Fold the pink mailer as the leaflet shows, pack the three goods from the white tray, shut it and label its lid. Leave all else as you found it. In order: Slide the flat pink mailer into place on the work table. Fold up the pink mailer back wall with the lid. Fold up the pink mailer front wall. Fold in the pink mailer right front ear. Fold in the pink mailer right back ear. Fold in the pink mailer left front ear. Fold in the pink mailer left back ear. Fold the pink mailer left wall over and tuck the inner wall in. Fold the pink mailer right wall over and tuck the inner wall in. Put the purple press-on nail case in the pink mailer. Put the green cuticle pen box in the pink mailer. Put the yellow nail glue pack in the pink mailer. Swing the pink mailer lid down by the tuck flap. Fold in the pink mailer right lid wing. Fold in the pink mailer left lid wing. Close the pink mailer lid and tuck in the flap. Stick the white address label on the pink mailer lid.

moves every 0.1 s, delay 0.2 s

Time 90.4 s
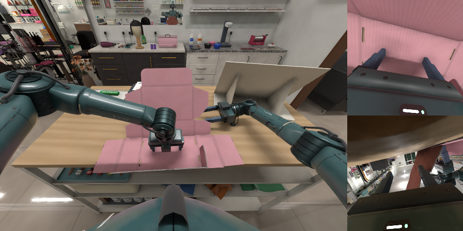C541 R539607366402521497503500400069e596574296 L495618324499597523600500505099e425540309 E500541

hold
hold
R500502501
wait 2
R500501499500500501506
R498501492
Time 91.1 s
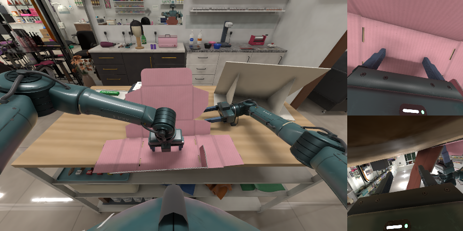C541 R539607366402521498503500400069e596575296 L495618324499597523600500505099e425540309 E500541

R495501484500499500509
R493501475e526499482
R490501470500499500504
R484503468499498500500
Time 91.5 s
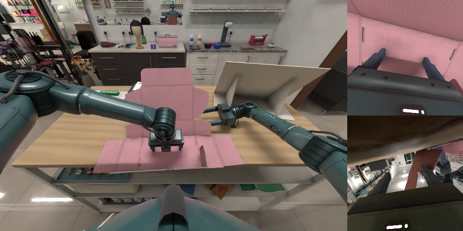C541 R537607361402521497503500400081e600576292 L495618324499597523600500505099e425540309 E500541

R482501472
R477501478
R473501485500499500495
R473500491
